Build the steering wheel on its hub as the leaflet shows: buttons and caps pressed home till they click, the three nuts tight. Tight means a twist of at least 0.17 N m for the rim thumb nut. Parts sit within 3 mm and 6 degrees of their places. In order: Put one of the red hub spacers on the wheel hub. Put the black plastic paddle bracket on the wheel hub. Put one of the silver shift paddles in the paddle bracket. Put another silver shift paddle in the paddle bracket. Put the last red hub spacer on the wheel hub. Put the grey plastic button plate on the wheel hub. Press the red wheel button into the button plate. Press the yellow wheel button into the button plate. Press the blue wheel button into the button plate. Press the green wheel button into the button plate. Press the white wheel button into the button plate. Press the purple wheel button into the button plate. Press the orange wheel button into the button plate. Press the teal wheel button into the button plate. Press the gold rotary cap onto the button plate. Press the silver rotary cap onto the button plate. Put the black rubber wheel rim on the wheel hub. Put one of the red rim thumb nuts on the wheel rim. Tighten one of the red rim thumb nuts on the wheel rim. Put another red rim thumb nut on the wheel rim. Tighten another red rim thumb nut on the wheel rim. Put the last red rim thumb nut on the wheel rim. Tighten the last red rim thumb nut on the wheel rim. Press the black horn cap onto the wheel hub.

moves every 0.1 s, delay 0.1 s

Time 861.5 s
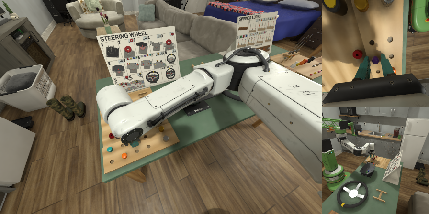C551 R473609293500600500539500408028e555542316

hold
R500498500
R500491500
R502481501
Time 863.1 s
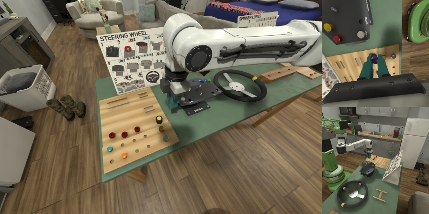C551 R514581320499600500539500408017e599524306

R542503527e526501483
R534510522
R520514513
R508515505
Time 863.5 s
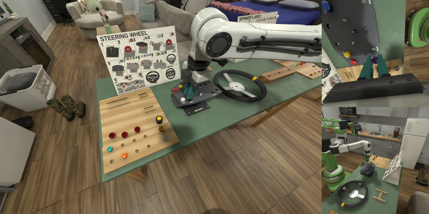C551 R531581331499600500539500408017e611525299

R501510501
R501505500
hold
R500500500
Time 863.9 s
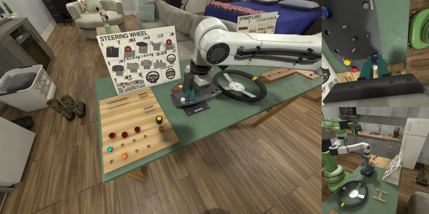C551 R533586332500600500539500408017e613528298

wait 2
R499501500
R499503500
R499505500
R500505500
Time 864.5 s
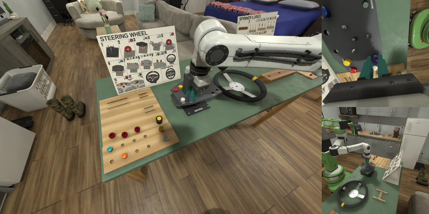C551 R533587332500600500539500408017e612528298

R500505500
R500505500
R500505500
R500504500
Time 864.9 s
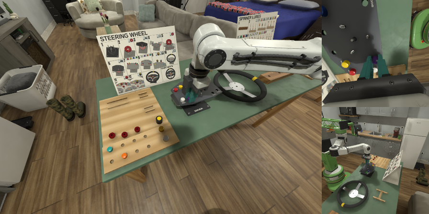C551 R533589333500600500539500408017e612530298

R500504500
hold
hold
R500500500
hold
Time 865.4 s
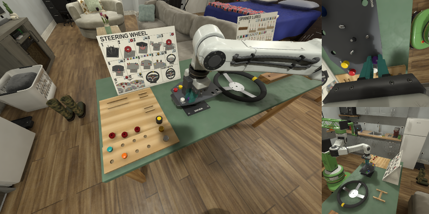C551 R533589333500600500539500408017e612530299

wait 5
R500500500500500500514
R500500500500500500512
hold
hold
hold
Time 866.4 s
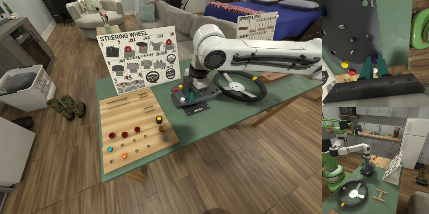C551 R533589333500600500539500408018e612530298

hold
R500498500
R499491499
R497484497
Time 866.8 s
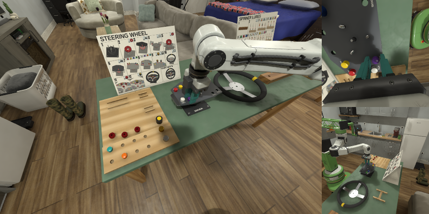C551 R533589333500600500539500408029e612530298

R486481488
R474483479500500500505
R465492471
R461501467e472495517
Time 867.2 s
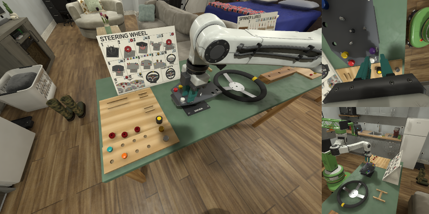C551 R529583329499600500539500408029e609527301

R458506465
R458508465
R458509466
R458510466
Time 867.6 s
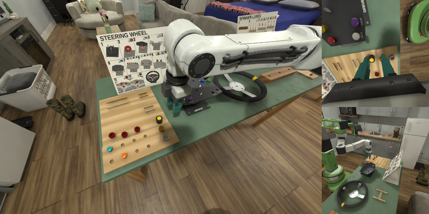C551 R513583316500600500539500408034e596526308

R458511465
R458511465e453504514
R459510466
R459510466
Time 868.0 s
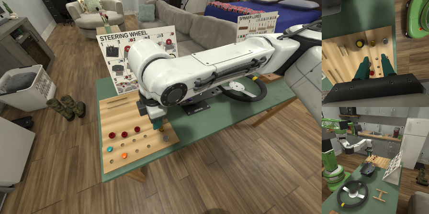C551 R493588299500600500539500408034e577529315

R458510466
R459511466
R463512469
R468513473e459507497
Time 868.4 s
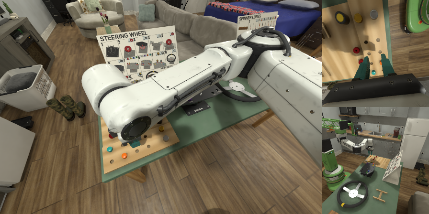C551 R475593285500600500539500408034e555532317

R480513483
R491513492
R498509498
R499504499
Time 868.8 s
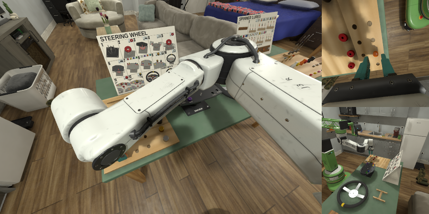C551 R466599277500600500539500408034e543536316

R500501500
hold
hold
hold
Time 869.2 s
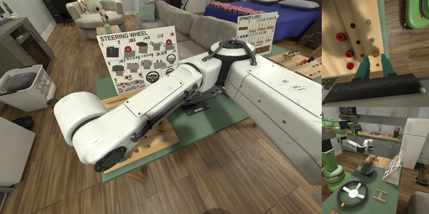C551 R466600277500600500539500408034e543537316

R500505500
R501510500
R501515500
R501517500
R500515500
